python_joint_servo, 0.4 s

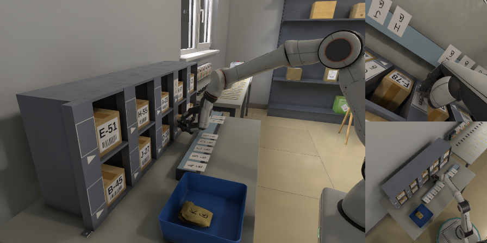R joints 12 25 90 6 46 135, 803 -99 95, 90 17 -41, -40 -5 -91, 0, tips 22 55 177, 34 73 178, 9 76 178, -14 57 91, -30 56 83. Torso joints 328. Base. Camera 286 750 485, 48 -80 -36, -85 -52 1
arm.servo_j([0.204, 0.434, 1.568, 0.112, 0.810, 2.351])
arm.gripper.move(0.000)
arm.move_thumb(0.022, 0.055, 0.177)
arm.move_index(0.034, 0.073, 0.178)
arm.move_middle(0.009, 0.076, 0.178)
arm.move_ring(-0.014, 0.057, 0.091)
arm.move_little(-0.030, 0.056, 0.083)
torso.move(0.328)
base.move(0.000, 0.000, 0.000)

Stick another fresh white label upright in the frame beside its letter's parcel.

arm.servo_j([0.203, 0.442, 1.554, 0.106, 0.816, 2.355])
arm.move_thumb(0.022, 0.055, 0.176)
arm.move_index(0.033, 0.072, 0.177)
arm.move_middle(0.009, 0.075, 0.178)
